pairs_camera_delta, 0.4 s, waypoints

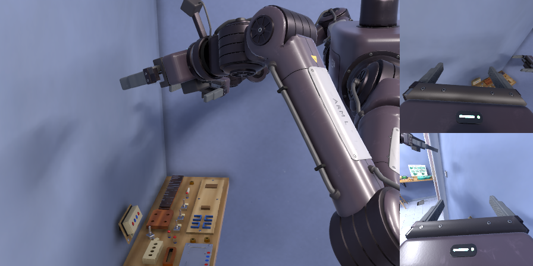R -28 -113 1308, -59 34 -73, -81 -28 52, 110. L -84 -103 842, -70 10 70, 65 -30 69, 110. Base. Camera 1592, -3 -95 -31

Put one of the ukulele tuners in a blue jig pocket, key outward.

R: position x=-17 y=+65 z=+15 rotation rx=+1.9 ry=+12.3 rz=-3.4 grip=-20 | L: position x=-2 y=+1 z=+0 | base forward=+0 left=+0 turn_left=+0.0
